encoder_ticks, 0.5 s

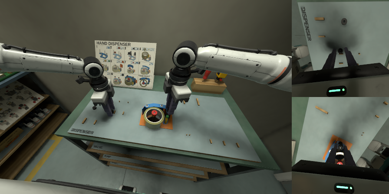R joints 95 23 -90 97 95 -91 147, 448 -65 92, 0 0 -100, -96 -28 0, 27. L joints 114 46 -127 107 102 -68 150, 443 241 32, -1 0 -100, 99 13 -1, 36. Torso joints 344. Base. Head 8 45. Camera 150 11 465, 70 9 -71, 13 -99 0
3130,2314,1019,3146,3126,1012,3717,27,3348,2572,606,3265,3205,1275,3760,36,344,0,0,2048,2133,2565

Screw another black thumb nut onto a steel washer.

3141,2313,1028,3144,3137,1000,3716,27,3348,2572,606,3265,3205,1275,3760,9,344,0,0,2048,2134,2565
